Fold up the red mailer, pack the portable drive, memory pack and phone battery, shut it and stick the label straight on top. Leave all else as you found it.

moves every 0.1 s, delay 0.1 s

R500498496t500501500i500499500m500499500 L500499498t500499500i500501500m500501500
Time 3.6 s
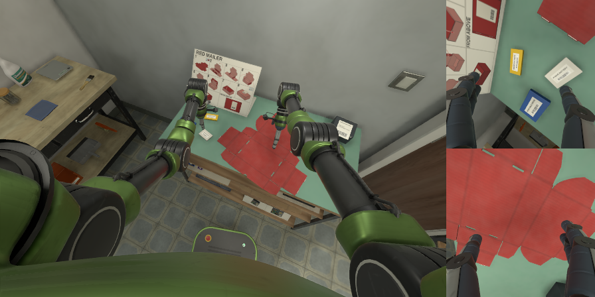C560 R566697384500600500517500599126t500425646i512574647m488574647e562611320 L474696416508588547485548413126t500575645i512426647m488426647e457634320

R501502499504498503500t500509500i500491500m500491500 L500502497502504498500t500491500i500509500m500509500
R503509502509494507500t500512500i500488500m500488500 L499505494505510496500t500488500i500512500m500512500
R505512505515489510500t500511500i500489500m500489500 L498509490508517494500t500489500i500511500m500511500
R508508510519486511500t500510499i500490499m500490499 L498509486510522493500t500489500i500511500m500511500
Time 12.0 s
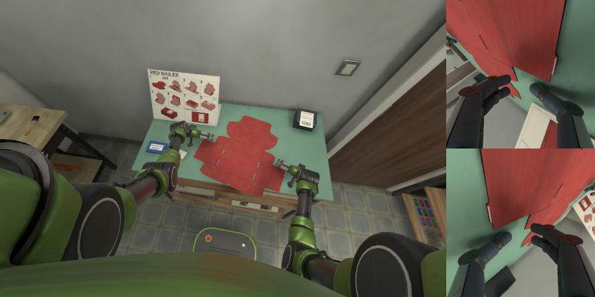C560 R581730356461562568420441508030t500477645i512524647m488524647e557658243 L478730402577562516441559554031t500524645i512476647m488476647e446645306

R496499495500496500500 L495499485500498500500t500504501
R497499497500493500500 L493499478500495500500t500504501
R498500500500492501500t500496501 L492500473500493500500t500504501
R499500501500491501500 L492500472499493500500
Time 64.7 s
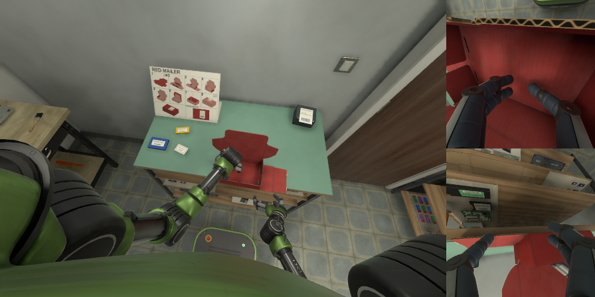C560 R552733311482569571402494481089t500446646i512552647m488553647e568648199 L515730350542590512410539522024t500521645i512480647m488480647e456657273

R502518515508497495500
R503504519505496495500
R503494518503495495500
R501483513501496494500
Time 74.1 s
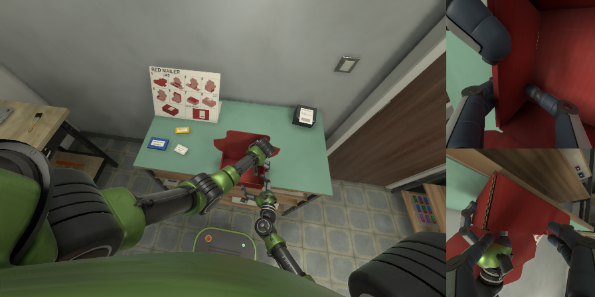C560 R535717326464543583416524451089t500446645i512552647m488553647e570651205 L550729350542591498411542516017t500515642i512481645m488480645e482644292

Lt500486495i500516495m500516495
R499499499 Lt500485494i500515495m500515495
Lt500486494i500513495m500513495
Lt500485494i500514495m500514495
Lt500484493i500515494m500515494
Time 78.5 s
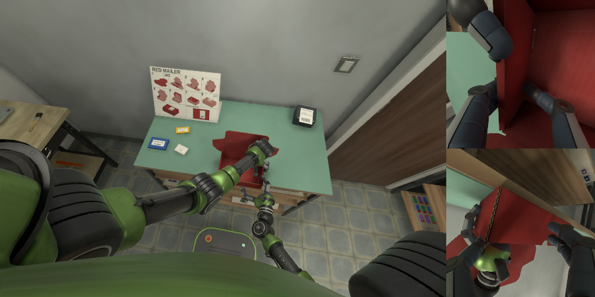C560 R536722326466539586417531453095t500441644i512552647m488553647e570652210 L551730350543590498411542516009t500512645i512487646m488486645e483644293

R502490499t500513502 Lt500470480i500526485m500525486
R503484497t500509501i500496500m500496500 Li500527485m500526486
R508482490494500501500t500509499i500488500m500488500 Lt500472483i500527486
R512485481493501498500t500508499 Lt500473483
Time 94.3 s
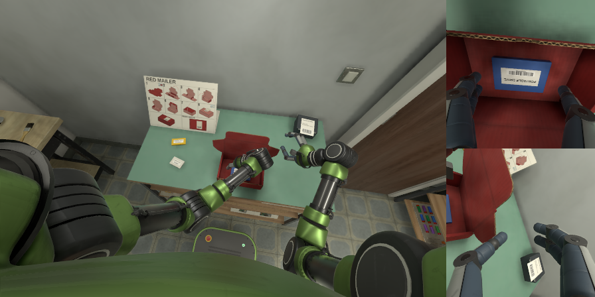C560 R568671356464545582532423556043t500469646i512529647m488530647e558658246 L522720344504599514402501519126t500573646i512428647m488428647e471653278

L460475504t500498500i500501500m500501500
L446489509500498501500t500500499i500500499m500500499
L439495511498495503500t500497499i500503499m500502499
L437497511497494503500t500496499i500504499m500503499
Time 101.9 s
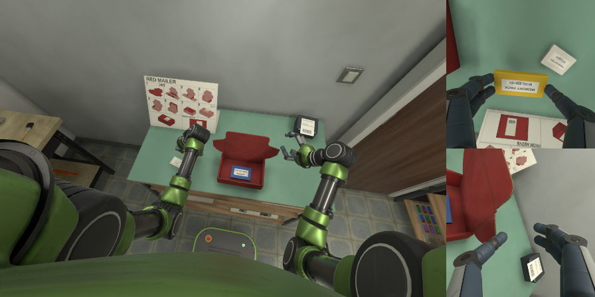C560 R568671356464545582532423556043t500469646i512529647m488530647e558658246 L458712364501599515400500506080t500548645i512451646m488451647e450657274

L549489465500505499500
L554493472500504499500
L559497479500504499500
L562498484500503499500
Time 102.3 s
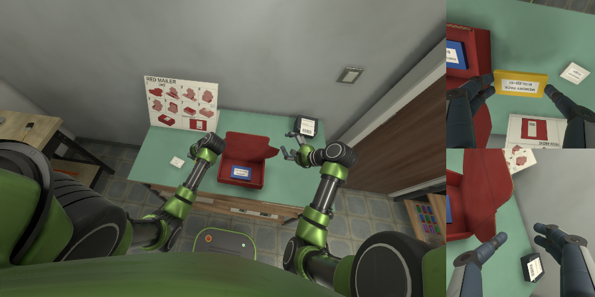C560 R569671356464545582532423556043t500469646i512529647m488530647e558658246 L476708353502599515401500512080t500548645i512451646m488451647e450658267

L563500486501504499500
L564499486503506497500
L563500485504507496500
L562500486504507496500
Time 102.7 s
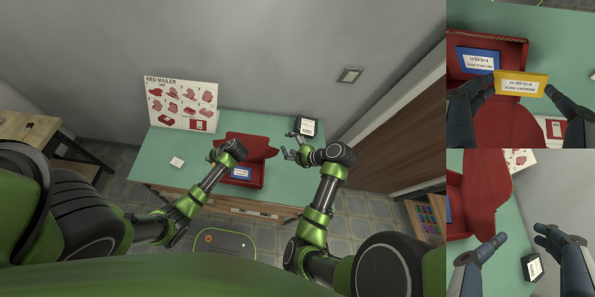C560 R568671356464545582532423556043t500469646i512529647m488530647e558658246 L498708347504598517401501517080t500548645i512451646m488451647e456657269

L558503488502505497500
L553508491500503498500
L539519495497500500500
L524529500494497503500
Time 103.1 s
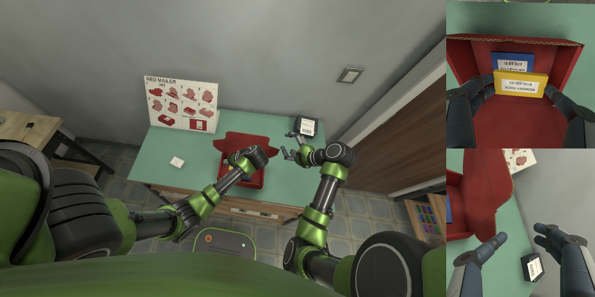C560 R568671356464545582532423556043t500469646i512529647m488530647e558658246 L519710344507598519403503523080t500548645i512451646m488451647e464656273

L510536503493496504500
L503538505494497503500
L499533503
L499524501t500491500i500508500m500509500
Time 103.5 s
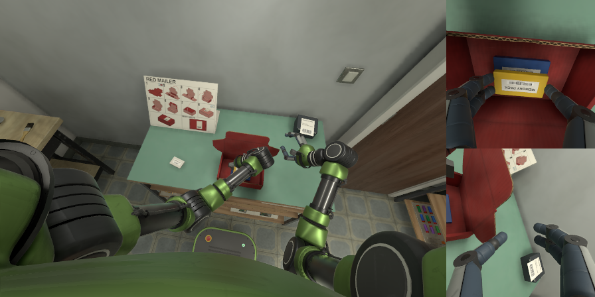C560 R568671356464545582532423556043t500469646i512529647m488530647e558658246 L523723345502599512402500519080t500548645i512451646m488451647e472652280

L499513499t500497500i500503500m500503500
Lt500501500i500499500m500499500
Lt500502500i500498500m500498500
Lt500503500i500496500m500496500
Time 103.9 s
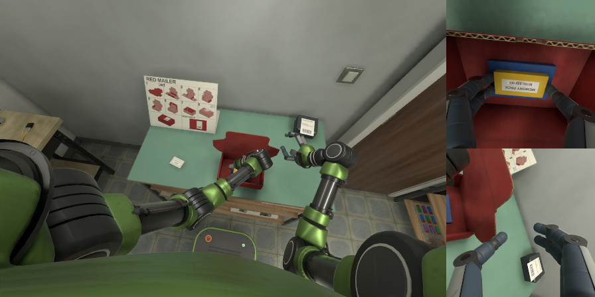C560 R568671356464545582532423556043t500469646i512529647m488530647e558658246 L523728345502599512402500519083t500549645i512450646m488450647e474651282

Lt500504500i500496500m500496500
Lt500511500i500491500m500491500
Li500493500m500493500
Lt500507500
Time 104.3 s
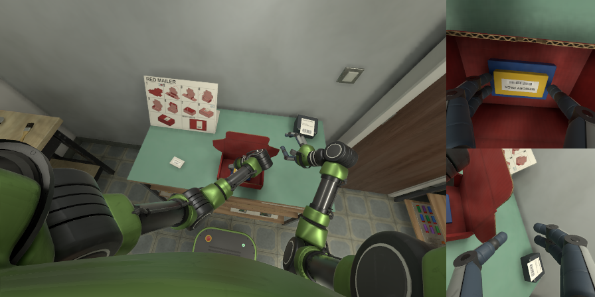C560 R568671356464545582532423556043t500469646i512529647m488530647e558658246 L523728345503599512402500519096t500556645i512443647m488443647e474651281

Li500499500m500499500
hold
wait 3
L498480498501500500500
L497460496503500499500t500495500i500504500m500504500
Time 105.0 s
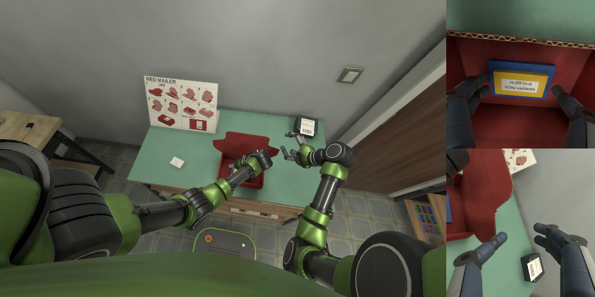C560 R568671356464545582532423556043t500469646i512529647m488530647e558658246 L523727345503599512402500519103t500561645i512441646m488441647e474651281

L494449495505503497500t500496501i500503501m500502501
L486453496507505495500t500492501i500506501m500505501
L469468500504505497500t500498500i500501500m500501500
L452483505501502501500t500495500i500504500m500504500
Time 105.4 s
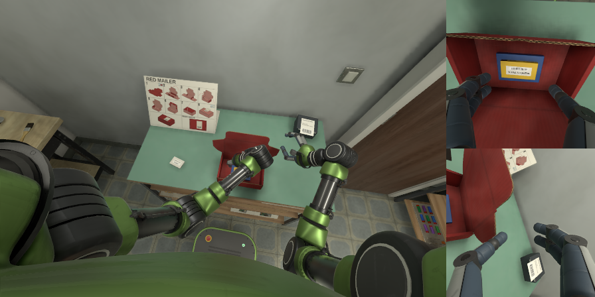C560 R568671356464545582532423556043t500469646i512529647m488530647e558658246 L520711344507598518403503522094t500555646i512445647m488444647e468654276

L440494509498500503500t500502499i500500499m500500499
L437498510497499504500t500502500
L437499510i500499500m500499500
L437499509498501502500
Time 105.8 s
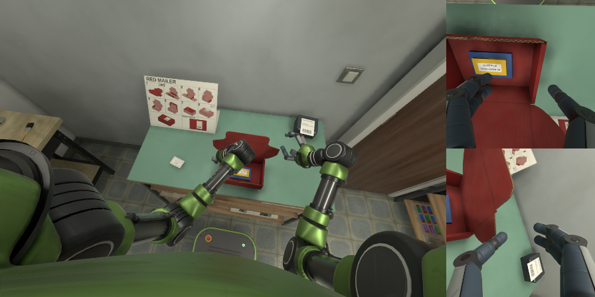C560 R568671356464545582532423556043t500469646i512529647m488530647e558658246 L500709347504599515403501523093t500555645i512446646m488445647e458657271

L437498509499502501500
L437498509500503501500
L438500510500504501500
L438503511500505501500
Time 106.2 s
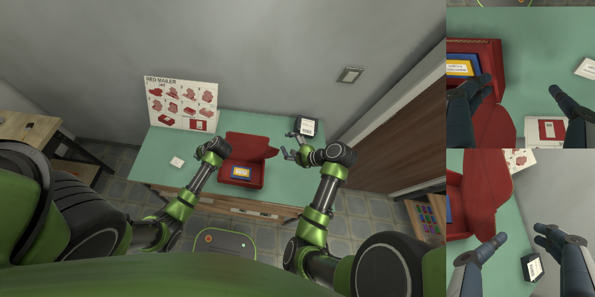C560 R568671356464545582532423556043t500469646i512529647m488530647e558658246 L478708351504599514403501525094t500556646i512445647m488445647e450658265

L439506512500506501500
L440509512500507501500
L440512512500509501500
L441514513500510501500
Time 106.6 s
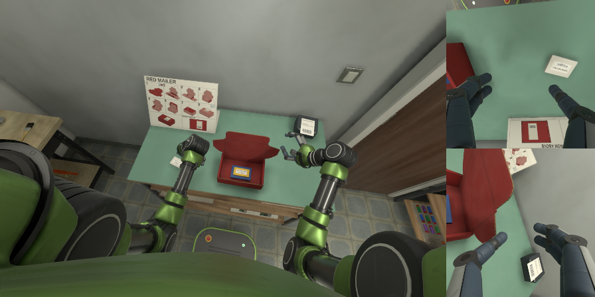C560 R569671356464545582532423556043t500469646i512529647m488530647e558658246 L457711356505599512406501533094t500556646i512445647m488445647e447658260

L441516514500511501500
L444515513500510501500
L460510509500507501500
hold
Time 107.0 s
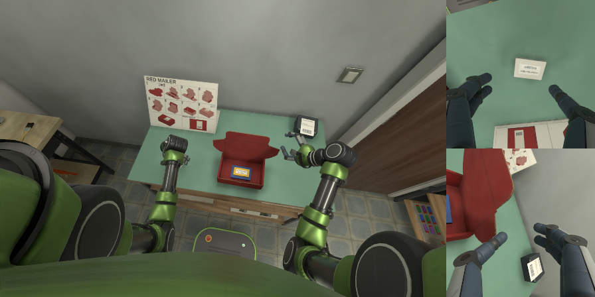C560 R569671356464545582532423556043t500469646i512529647m488530647e558658246 L436716360506599511410501545094t500556646i512445647m488445647e446658260

L495501501
hold
hold
hold
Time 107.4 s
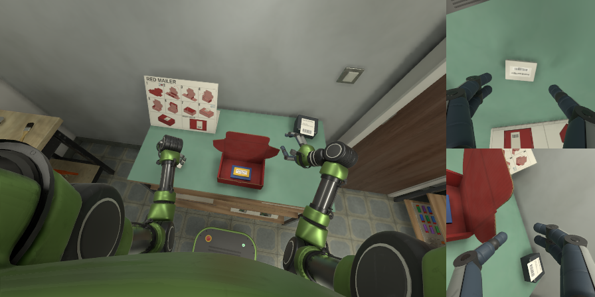C560 R569671356464545582532423556043t500469646i512529647m488530647e558658246 L433717361506599511411500546094t500556646i512445647m488445647e446658261

hold
L501514499
L502527499
L502533499
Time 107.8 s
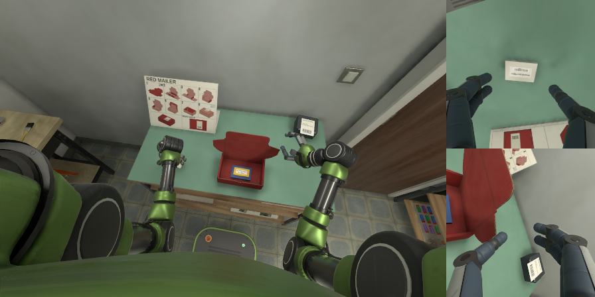C560 R569671356464545582532423556043t500469646i512529647m488530647e558658246 L434719361505599511411500546094t500556646i512445647m488445647e446658261

L501528499500501500500
L500523499
L500519498
L500512498
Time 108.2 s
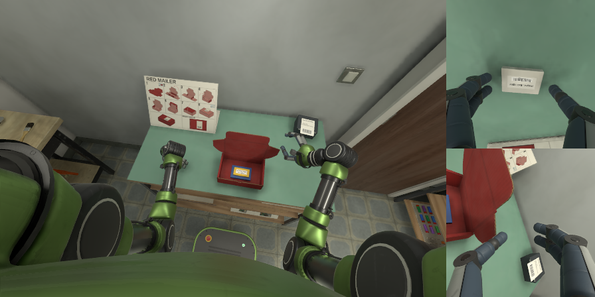C560 R569671356464545582532423556043t500469646i512529647m488530647e558658246 L434730361506599510412500547094t500556646i512445647m488445647e446658262

hold
hold
Lt500496500i500504500m500503500
Lt500488500i500512500m500511500
hold
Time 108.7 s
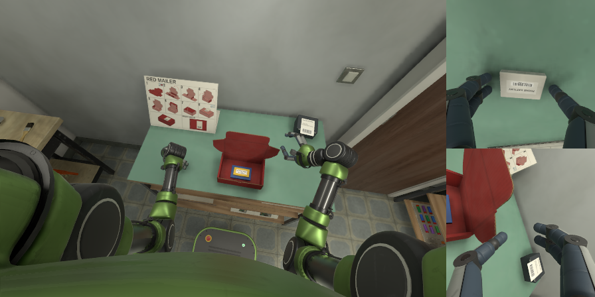C560 R569671356464545582532423556043t500469646i512529647m488530647e558658246 L434732361506599510412500547094t500556646i512446647m488445647e446658262

Lt500489500i500512500m500511500
Lt500499500i500501500m500500499
Lt500496500i500503500m500503500
Lt500492499i500506499m500505499
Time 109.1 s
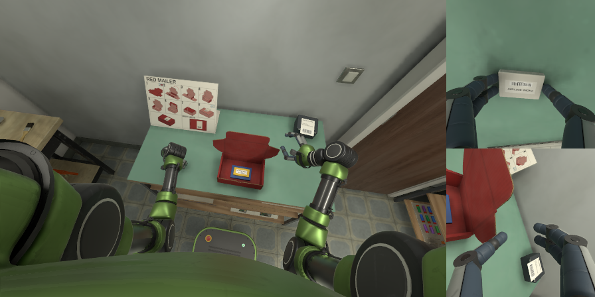C560 R569671356464545582532423556043t500469646i512529647m488530647e558658246 L434732361506599510412500547072t500545646i512456647m488455647e446658262

Lt500487498i500510499m500509499
Lt500489499
Lt500488499i500511500m500509500
Li500512499m500510500
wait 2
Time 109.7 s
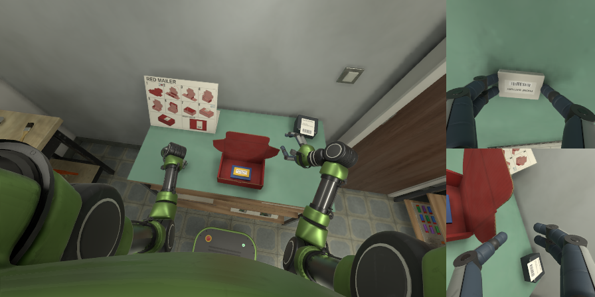C560 R569671356464545582532423556043t500469646i512529647m488530647e558658246 L434732361506599510412500547067t500542645i512458647m488458647e446658262

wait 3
L502486499
L505474498500499500500
L519466495501496500500
L534466491501493499500
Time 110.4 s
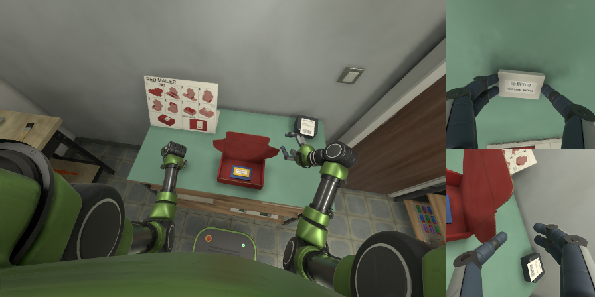C560 R569671356464545582532423556043t500469646i512529647m488530647e558658246 L435728361505599511411500546067t500542645i512458646m488458647e446658261

L547468487501491499500
L553469486501490499500
L556472485501490500500
L558474486501490499500
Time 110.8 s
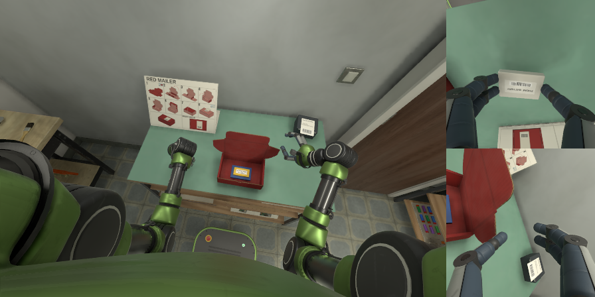C560 R569671356464545582532423556043t500469646i512529647m488530647e558658246 L449717357505599513407500538067t500542645i512458646m488458647e446659259

L559480486500492499500
L560485487500493499500
L562491487500495499500
L563495487500496499500
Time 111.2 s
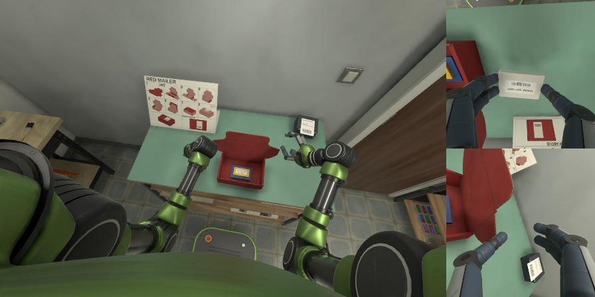C560 R569671356464545582532423556043t500469646i512529647m488530647e558658246 L469709353504599514404499528067t500542645i512458646m488458647e448658262

L563498487500497499500
L563499487500497499500
L564499488501499498500
L563499488503501497500
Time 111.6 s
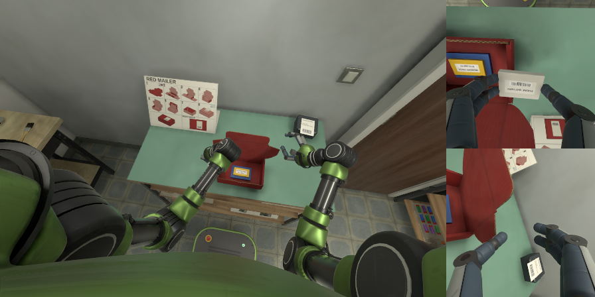C560 R568671356464545582532423556043t500469646i512529647m488530647e558658246 L489708349503599515403500524067t500542645i512458646m488458647e454658268

L562500488504502495500
L558503488503501495500
L546512492500499498500
L532522498496497501500
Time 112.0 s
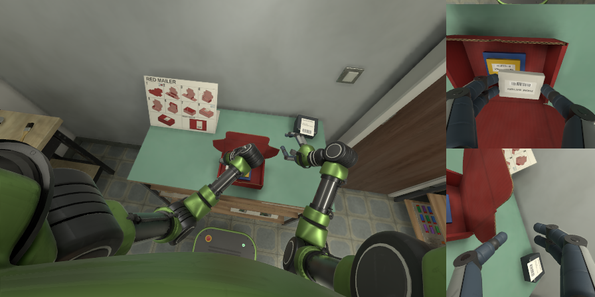C560 R568671356464545582532423556043t500469646i512529647m488530647e558658246 L514708344507598519403502524067t500542645i512458646m488458647e462656272

L517532503494496503500
L508536506493495504500
L501532504
L499523502t500491499i500508499m500507499
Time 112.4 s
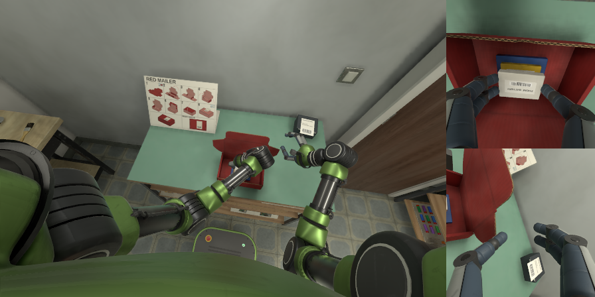C560 R568671356464545582532423556043t500469646i512529647m488530647e558658246 L523719344503599514402501520067t500542645i512458646m488458647e471652279

L498513499t500497500i500503500m500502500
Lt500501500i500499500m500499500
Lt500502500i500498500m500498500
Lt500503500i500497500m500497500
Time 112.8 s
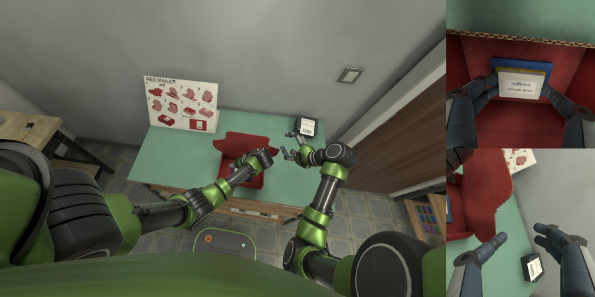C560 R568671356464545582532423556043t500469646i512529647m488530647e558658246 L523725345502599512402500518069t500543645i512457646m488457647e474651281

Lt500504500i500496500m500496500
Lt500510500i500491500m500491500
hold
Lm500495500
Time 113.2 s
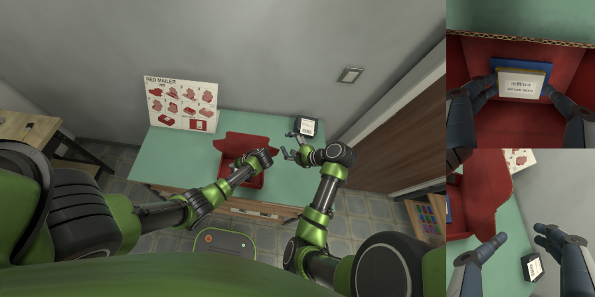C560 R568671356464545582532423556043t500469646i512529647m488530647e558658246 L523725345502599512402500518078t500548645i512452647m488452647e474651281

Li500498500
hold
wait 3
R486499500498500500500 L499494498
R472498501496499500500 L499488497
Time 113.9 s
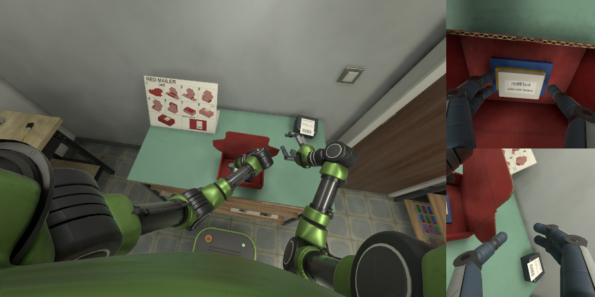C560 R568671356464545582532423556043t500469646i512529647m488530647e558658246 L523725345502599512402500518090t500554645i512447647m488448647e474651281

R463498502495499501500 L499485495500500499500
R462498503496499501500 L498486495499500498500t500495500i500504500m500504500
R464499504496498501500 L498490494499500497500t500487500i500512500m500511500
R467499504496498501500t500505500i500496500m500496500 L499493495499501495500i500512500m500511500
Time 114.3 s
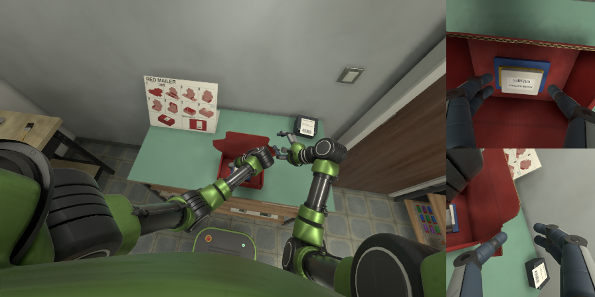C560 R558671357463549579532427560043t500469646i512529647m488530647e557658246 L523721344503599512402501518089t500553645i512448647m488448647e472652280

R472499503497498501500i500495500m500495500 L500497494498501494500t500488500i500512500m500512500
R478499502497498500500t500506500i500495500m500495500 L500499494498501492500t500488500i500512500m500512500
R483499500t500506500i500495500m500495500 L500501494498500492500t500488500i500512500m500512500
R488499499t500506500i500495500m500495500 L500502493498500491500t500488500i500512500m500512500
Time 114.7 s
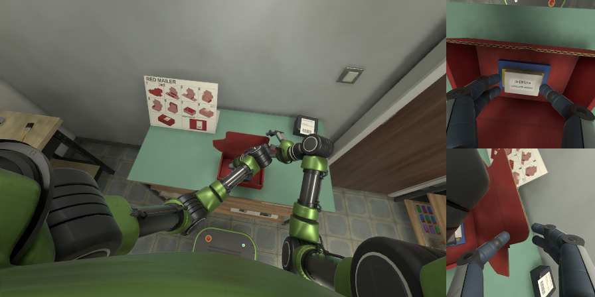C560 R549671358462551577531429563036t500473646i512526647m488526647e556658247 L523719342509599510402507519063t500540645i512460647m488460647e469653278

R492499497t500506500i500495500m500495500 L499502493497500491500t500496500i500503500m500504500
R496499496t500506500i500495500m500495500 L500501493497501491500t500490497i500508498m500508498
R498500496t500506500i500495500m500495500 L500501492497501491500t500497500i500503500m500504500
R499500496t500506500i500495500m500495500 L500501493498501491500t500497500i500505500m500505500
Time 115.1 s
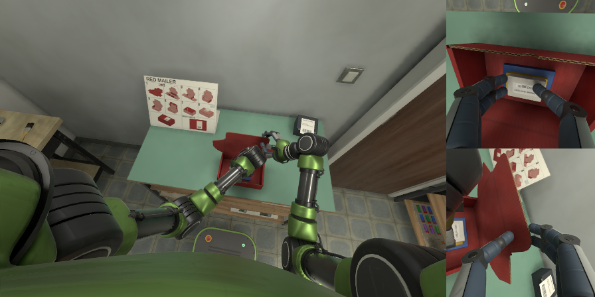C560 R545671358461553575530430565024t500480646i512521647m488521647e556658247 L523720340519598507403518519041t500529645i512470647m488471647e465655275

R499500497t500506500i500494500m500495500 L500502493498500491500t500496500i500504500m500504500
R499499497t500506500i500494500m500495500 L500502493498500491500t500482494i500514496m500514496
R499499496t500506500i500494500m500495500 L500502493497500491500t500496499i500504499m500504499
R499499496t500501500i500499500m500495500 L499502493497501491500t500505502i500498501m500498501
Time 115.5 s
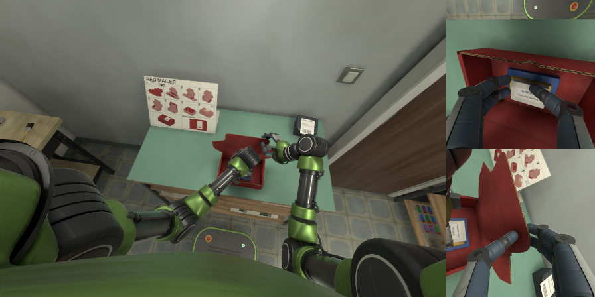C560 R545671357461553575530430565010t500488646i512516647m488515647e556658246 L524721338531595503406530519025t500520644i512478646m488478646e461656273

R499500496i500500499m500495500 L500502493497501491500
R499500496m500495500 L500502492498501492500
Rm500495500 L500501492498500492500
Rm500495500 L500501492498500492500
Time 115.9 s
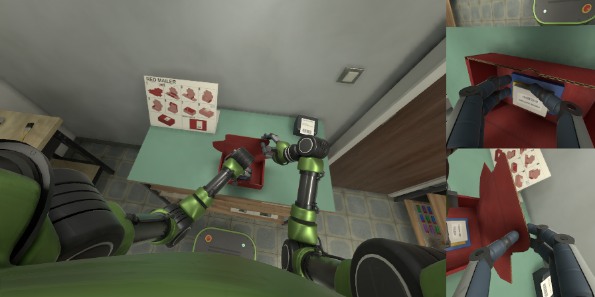C560 R544671356461553575530430565007t500488646i512516647m488509647e556658245 L524722335541591500410541518030t500524645i512477646m488477647e457657270

Rt500514493i500488495m500491495 L499502492
Rt500527484i500478490m500481489 L498503492
Rt500535476i500471486m500474484 L498502494
R499499499500500500500t500532478i500474487
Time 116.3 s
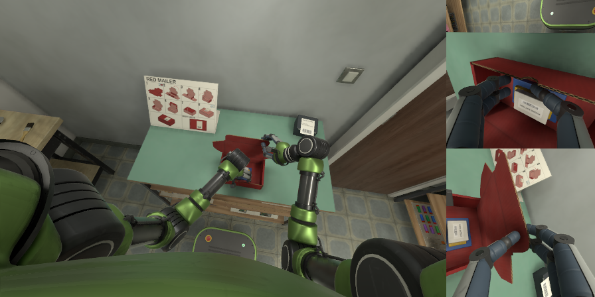C560 R544671356461553575530430565003t500490645i512514646m488507647e556658245 L525722333547588498413547517031t500525646i512476646m488477647e455658268

Rt500530480m500474484 L499500497
hold
Rt500529481
R499500498502499500500
